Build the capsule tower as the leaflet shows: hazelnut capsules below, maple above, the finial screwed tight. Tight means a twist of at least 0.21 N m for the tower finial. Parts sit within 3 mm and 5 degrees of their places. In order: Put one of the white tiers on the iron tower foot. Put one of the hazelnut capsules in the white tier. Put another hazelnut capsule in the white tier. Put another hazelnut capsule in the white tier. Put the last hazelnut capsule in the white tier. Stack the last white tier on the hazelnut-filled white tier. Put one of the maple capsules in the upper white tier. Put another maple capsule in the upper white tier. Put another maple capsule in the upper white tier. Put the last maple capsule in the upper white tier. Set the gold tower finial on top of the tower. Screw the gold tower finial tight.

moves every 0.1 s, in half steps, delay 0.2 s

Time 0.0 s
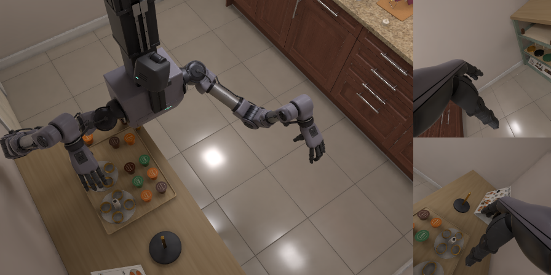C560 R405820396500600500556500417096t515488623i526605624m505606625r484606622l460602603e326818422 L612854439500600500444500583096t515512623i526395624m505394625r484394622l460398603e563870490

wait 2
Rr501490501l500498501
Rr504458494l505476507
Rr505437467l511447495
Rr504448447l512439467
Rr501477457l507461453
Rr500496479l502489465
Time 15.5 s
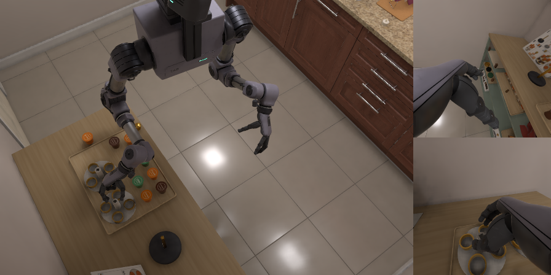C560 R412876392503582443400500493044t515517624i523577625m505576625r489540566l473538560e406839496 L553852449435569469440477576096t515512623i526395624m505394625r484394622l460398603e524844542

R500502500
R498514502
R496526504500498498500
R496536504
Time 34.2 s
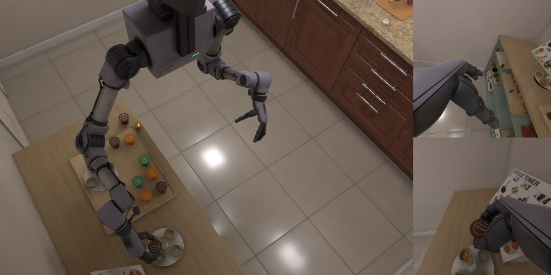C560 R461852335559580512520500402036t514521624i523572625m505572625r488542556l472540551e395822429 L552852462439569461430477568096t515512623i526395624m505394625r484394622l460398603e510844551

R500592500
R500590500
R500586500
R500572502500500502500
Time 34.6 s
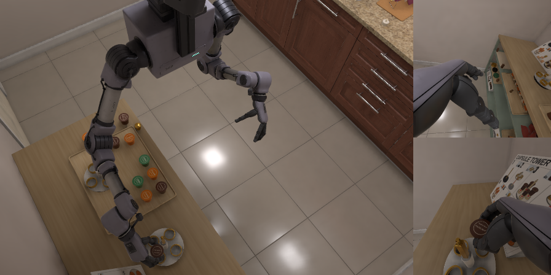C560 R461870335558580512520500402036t514521624i523572625m505572625r488542556l472540551e401827431 L552852462439569461430477568096t515512623i526395624m505394625r484394622l460398603e510844551

R500546500
R500528500
R500520500
R500520500
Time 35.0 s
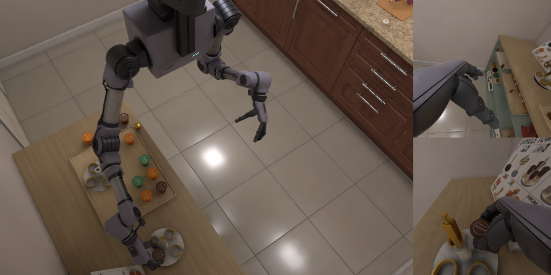C560 R462884335558581512520500402036t514521624i523572625m505572625r488542556l472540551e408830431 L552852462439569461430477568096t515512623i526395624m505394625r484394622l460398603e510844551

R500518498
R500518500
R500514500
R500512500
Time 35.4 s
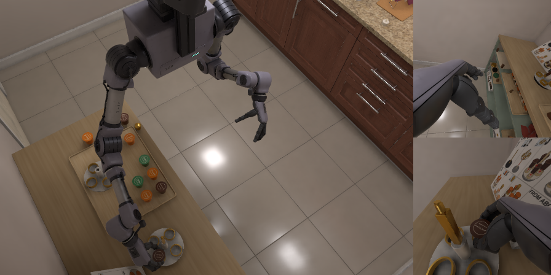C560 R462888335558581512520500402036t514521624i523572625m505572625r488542556l472540551e410830431 L552852462439569461430477568096t515512623i526395624m505394625r484394622l460398603e511844551

hold
hold
Rt502514498r500501500
hold
hold
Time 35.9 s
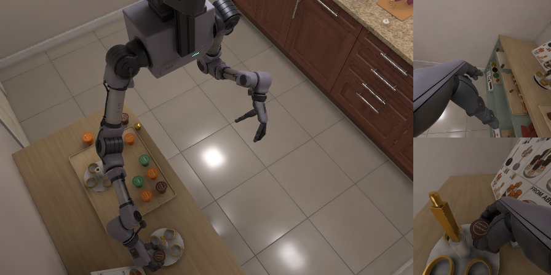C560 R462890335558581512520500402036t514521624i523572625m505572625r488542556l472540551e412830430 L552852462439569461430477568096t515512623i526395624m505394625r484394622l460398603e511844551

hold
R498502502
hold
R498502502
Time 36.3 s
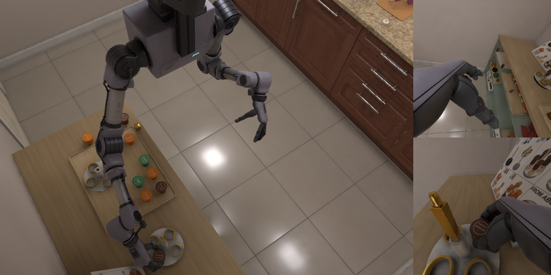C560 R462890335558581512520500402036t515521624i523572625m505572625r488543556l472540551e412830431 L552852462439569461430477568096t515512623i526395624m505394625r484394622l460398603e511844551

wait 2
Rt500507499i500497499m500497499
Rt499500500i500499500m500499500
Rt500499500i500501500m500501500
hold
Rt500499500i500501500m500501500
Ri500501500m500501500
Rt500495500i500505500m500505500
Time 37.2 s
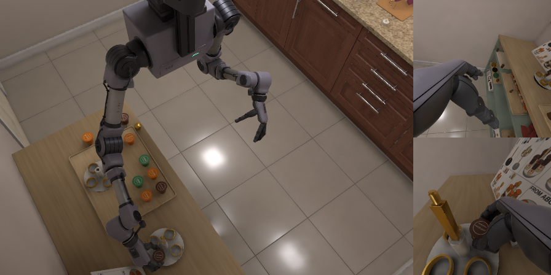C560 R461890336558581512520500402039t515519624i523573625m505573625r488543556l472540551e411830431 L552852462439569461430477568096t515512623i526395624m505394625r484394622l460398603e511844551

Rt500492500i501508500m500511500r500498504l500499504
Ri501508500m500509500r500497506l501498505
Rm500504500r500497507l501498506
Rr500499506l500499504
Rr500500504l500500503
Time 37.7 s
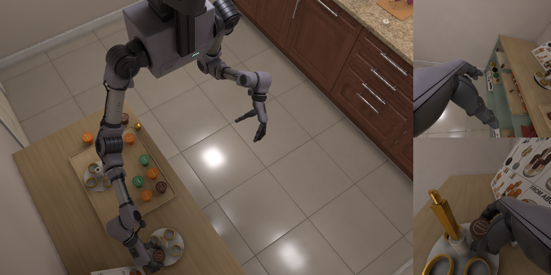C560 R461890336558581512520500402054t515512624i524581625m505583625r488541559l473539554e411830431 L552852462439569461430477568096t515512623i526395624m505394625r484394622l460398603e511844551

R496484500l500500502
R492460498r500500501
R484450510498494510500
R477454531493486524500
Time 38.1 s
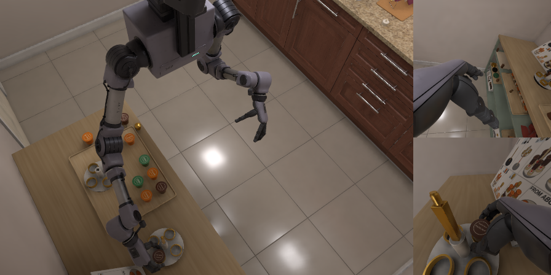C560 R461889336558581512520500402057t515511624i524583625m505583625r489540565l473538559e410830431 L552852462439569461430477568096t515512623i526395624m505394625r484394622l460398603e511844551

R470470555491480536500
R462484575487476544500
R456492585483474546500
R451496591481472547500
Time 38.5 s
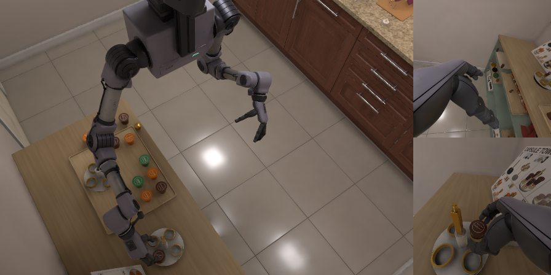C560 R456880342543590513529500404057t515511624i524583625m505583625r489540566l473538559e401830436 L552852462439569461430477568096t515512623i526395624m505394625r484394622l460398603e511844551

R454500589479472545500
R453500591475470545500
R451504593473470545500
R451506593471472543500
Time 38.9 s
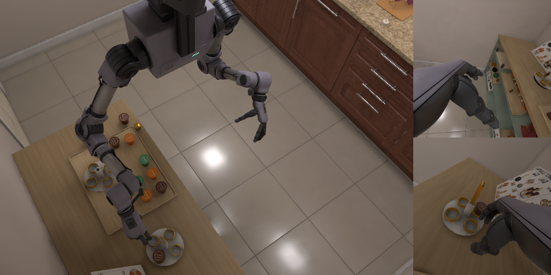C560 R444879361507600503547499412057t515511624i524583625m505583625r489540566l473538559e387830451 L552852462439569461430477568096t515512623i526395624m505394625r484394622l460398603e511845551

R451506593469472541500
R449506593467472539500
R454506583469476533500
R464506567475480525500
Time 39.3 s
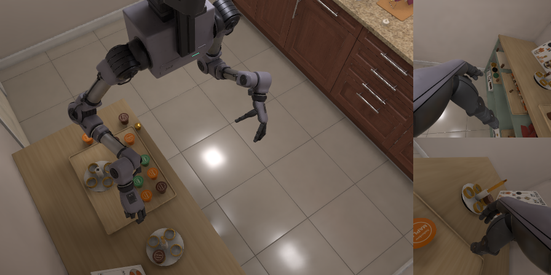C560 R433879380476595479565499424057t515511624i524583625m505583625r489540566l473538559e378827471 L552852462439569461430477568096t515512623i526395624m505394625r484394622l460398603e511845551

R475504547484486518500
R489504520492494508500
hold
hold
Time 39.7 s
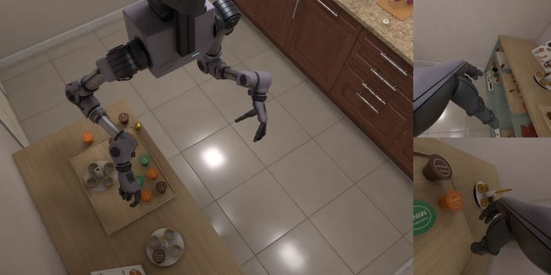C560 R425879394463583458575500434057t515511624i524583625m505583625r489540566l473538559e374822490 L552852462439569461430477568096t515512623i526395624m505394625r484394622l460398603e511844551

hold
B501502498
B505508492
B511516484
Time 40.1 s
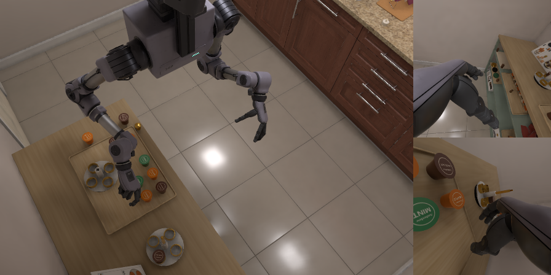C560 R424879394462582456576500435057t515511624i524583625m505583625r489540566l473538559e374822491 L552852462439569461430477568096t515512623i526395624m505394625r484394622l460398603e511844551

B517525476
B523533468
R502500500 B527539462
B532545456
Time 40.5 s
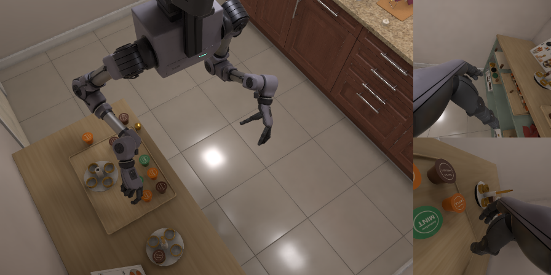C560 R427879397460582459572500430057t515511624i524583625m505583625r489540566l473538559e380822496 L558852458437569465434477572096t515512623i526395624m505394625r484394622l460398603e520844550

B535549452
B538553448
B540554446
B541555445
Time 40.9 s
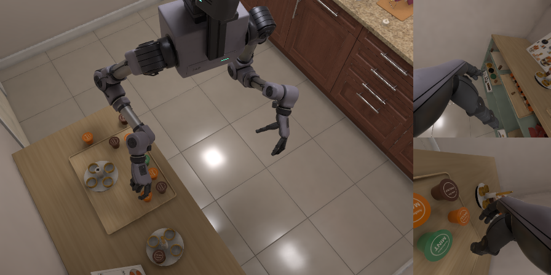C560 R436879403455582465562500421057t515511624i524583625m505583625r489540566l473538559e401822506 L574852445433569474444477580096t515512623i526395624m505394625r484394622l460398603e547844542

B539553447
B537552449
B534548453
B532545455
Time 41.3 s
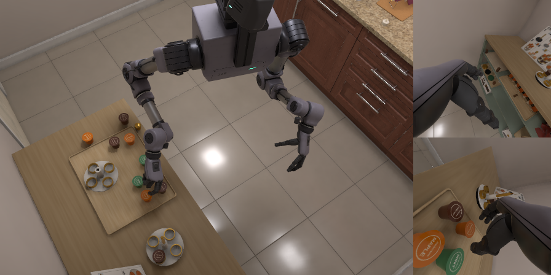C560 R448879409450582472548500412057t515511624i524583625m505583625r489540566l473538559e430822516 L591852427430569485458477588096t515512623i526395624m505394625r484394622l460398603e580844527

B527538462
B522531469
B517525476
B511517484
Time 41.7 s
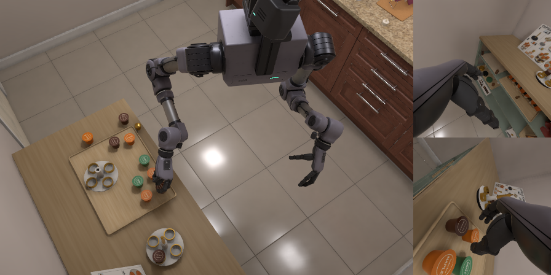C560 R457879412447582479536500407057t515511624i524583625m505583625r489540566l473538559e455822521 L601852412428569494470477592096t515512623i526395624m505394625r484394622l460398603e604845512

B505508492
hold
hold
hold
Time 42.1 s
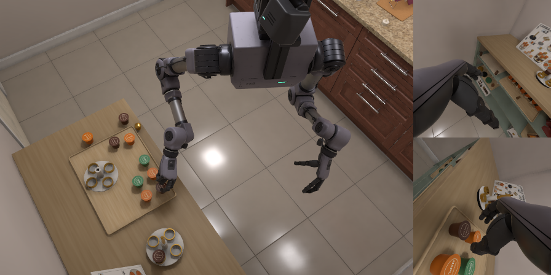C560 R460879412446582481532500405057t515511624i524583625m505583625r489540566l473538559e465822522 L604852407428569497474477594096t515512623i526395624m505394625r484394622l460398603e613845505

hold
hold
R500528498
R500554496
R502558498
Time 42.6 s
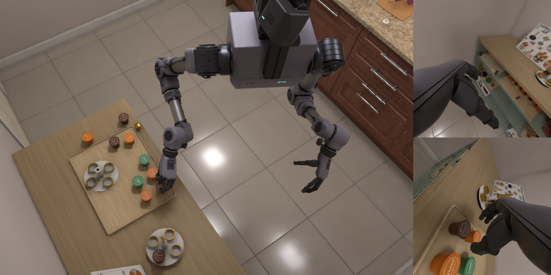C560 R460879413446582481533500405057t515511624i524583625m505583625r489540566l473538559e464822522 L604852407428569497474477594096t515512623i526395624m505394625r484394622l460398603e613844505

R500546500
R500538500
R500530500
R500518500
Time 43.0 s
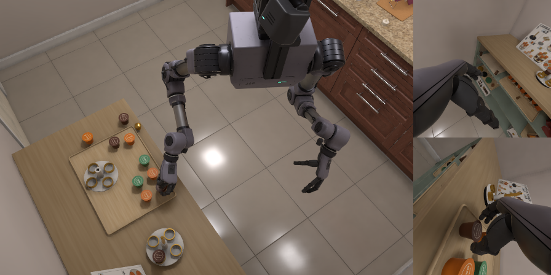C560 R460890412446582481532500405057t515511624i524583625m505583625r489540566l473538559e472828520 L604852407428569497474477594096t515512623i526395624m505394625r484394622l460398603e613844505

hold
R500500500
hold
Rt500502500i500498500m500499500
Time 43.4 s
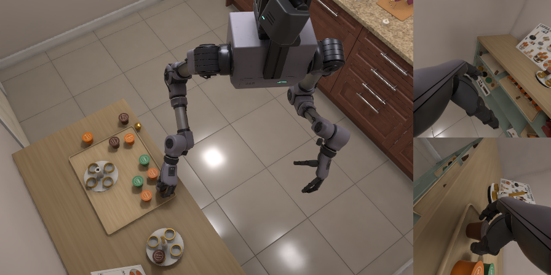C560 R460894412446582481532500405057t515511624i524583625m505583625r489540566l473538559e475829520 L604852407428569497474477594096t515512623i526395624m505394625r484394622l460398603e613844505

Rt500506500i499495500m500495500
Rt500509500i499491500m500492500
Rt500511500i499490500m500490500
Rt500511500i499489500m500489500
Rt500503500i500499500m500499500
Rt501507498i500498499m500498499r500500498l500500498
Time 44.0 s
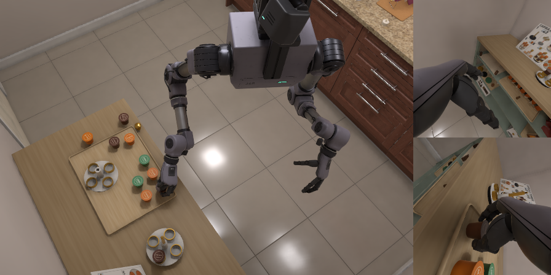C560 R460894412446582481532500405041t515519624i523574625m505575625r489540566l473538559e475829520 L604852407428569497474477594096t515512623i526395624m505394625r484394622l460398603e613844505

Rt501514497i500496499m500497498r500500497
R500496500t501513497i500494499m500495498l500500497
R500474500t501513497i499492498m500492498r500500497
R502450494500498500500i499491498r500500497l500500498
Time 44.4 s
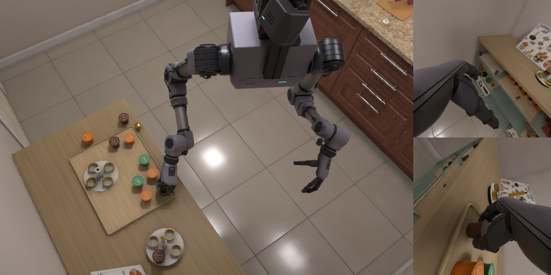C560 R460894412446582481532500405037t515521624i523573625m505574625r489540564l473538558e475829520 L604852407428569497474477594096t515512623i526395624m505394625r484394622l460398603e613844505

R507436472502494500500l500500498
R516436444502488498500i499493499r500500497l500500498
R524456419500486498500
R527478405500486498500r500501497l500501498
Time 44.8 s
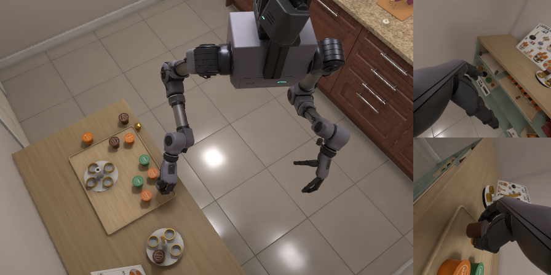C560 R460885410446582480535500406036t515521624i523572625m505573625r489540560l473538555e470827519 L604852407428569497474477594096t515512623i526395624m505394625r484394622l460398603e613844505

R531492397500486498500
R529496397500484498500
R529500399502484498500r500501499l500501498
R529500401502486500500
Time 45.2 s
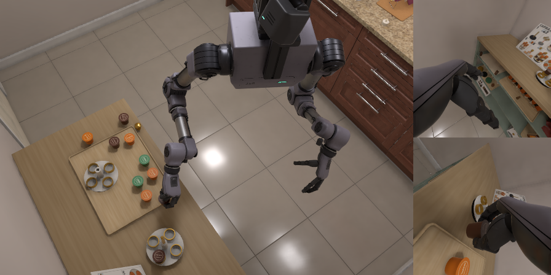C560 R466879390450583475544500410036t515521624i523572625m505573625r488541557l473538553e474836503 L604852407428569497474477594096t515512623i526395624m505394625r484394622l460398603e613844505

R524498417500488500500
R520500437500490498500r500501499l500501499
R509500466
R502500490
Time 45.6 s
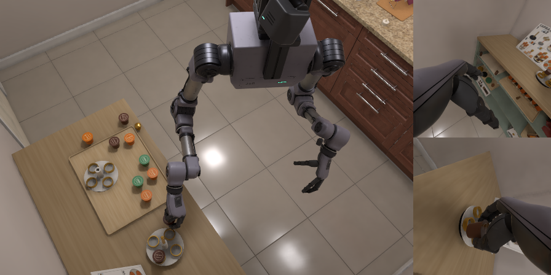C560 R472879369453583471554501416036t515521624i523572625m505573625r488542556l472539551e483843482 L604852407428569497474477594096t515512623i526395624m505394625r484394622l460398603e613844505

hold
hold
hold
hold
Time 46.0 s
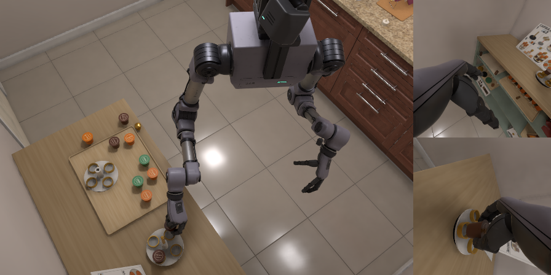C560 R473879364455584470556500417036t515521624i523572625m505573625r488543556l472540551e484843477 L604852407428569497474477594096t515512623i526395624m505394625r484394622l460398603e613844505

R507498480
R513498456
R520500433498500500500
R524506425
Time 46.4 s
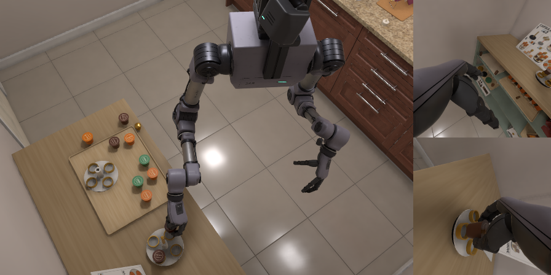C560 R474879361455584470556500417036t515521624i523572625m505573625r488543556l472540551e485843476 L604852407428569497474477594096t515512623i526395624m505394625r484394622l460398603e613844505

R522514433
R518522444
R509522470498500500500
R504520490
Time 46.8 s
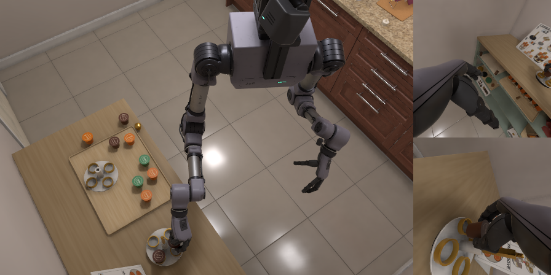C560 R478881346455584469556500417036t515521624i523572625m505573625r488543556l472540551e493843461 L604852407428569497474477594096t515512623i526395624m505394625r484394622l460398603e613844505

R500520502
R500520502
R500520500
R500518500
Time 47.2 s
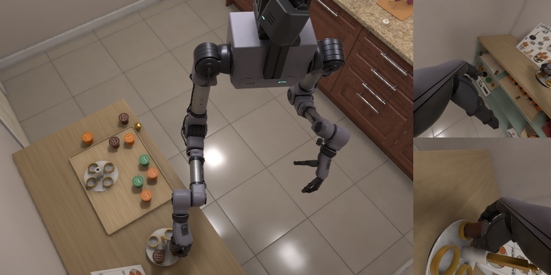C560 R479886344455584469556499417036t515521624i523572625m505573625r488543556l472540551e496843457 L604852407428569497474477594096t515512623i526395624m505394625r484394622l460398603e613844505

R500514500
R500510500
R500506500
hold
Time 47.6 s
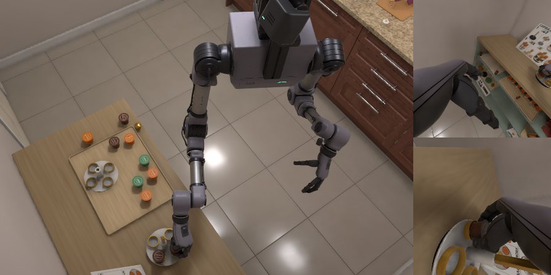C560 R479889344455584469556499417036t515521624i523572625m505573625r488543556l472540551e496843457 L604852407428569497474477594096t515512623i526395624m505394625r484394622l460398603e613844505

hold
Rt501510499i500495499m500495499
Rt500503500i500498500m500498500
Rt500499500i500501500m500501500
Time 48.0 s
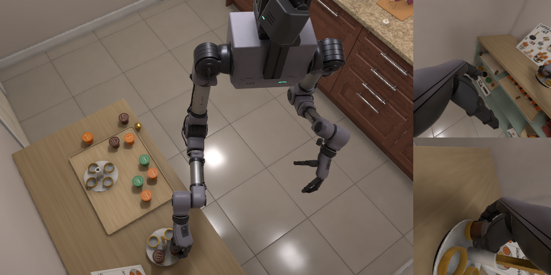C560 R479890344455583469556499417036t515521624i523572625m505573625r488543556l472540551e496843457 L604852407428569497474477594096t515512623i526395624m505394625r484394622l460398603e613844505

hold
Ri500501500m500501500
Rt500499500i500501500m500501500
Rt500497500i500503500m500503500
Rt500493500i501507500m500507500r500499503l500499502
Rt500492500i501508500m500507500r500498506l500499504
Rr500498508l500499505
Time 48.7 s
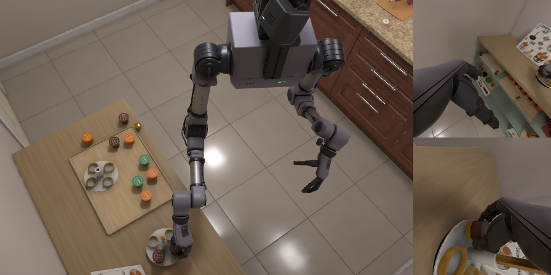C560 R479890344455583469556499417041t515519624i523575625m505575625r488543556l472540551e496843457 L604852407428569497474477594096t515512623i526395624m505394625r484394622l460398603e613844505

Rl500499505
Rm500501500r500500504l500499504
R500494500l500499504
R504472504r500500502
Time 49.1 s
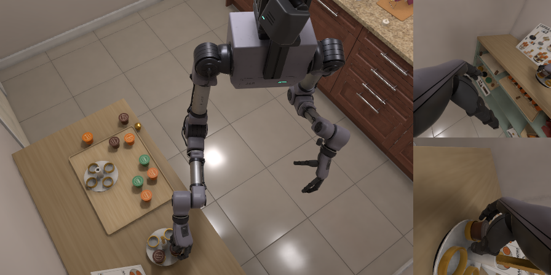C560 R479890344455583469556499417056t515511624i524582625m505582625r489540563l473539556e496843457 L604852407428569497474477594096t515512623i526395624m505394625r484394622l460398603e613844505

R508448506498504498500
R504434506488516490500
R498426508480530483500
R486416518475540477500
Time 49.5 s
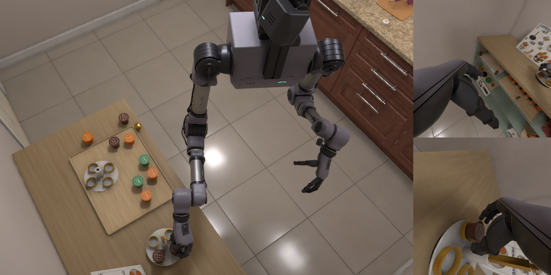C560 R479884345455584469555498416057t515511624i524582625m505583625r489540566l473538560e496843458 L604852407428569497474477594096t515512623i526395624m505394625r484394622l460398603e613844505

R475408527469548473500
R461414541467550471500
R451424553467552469500
R440440562469552469500
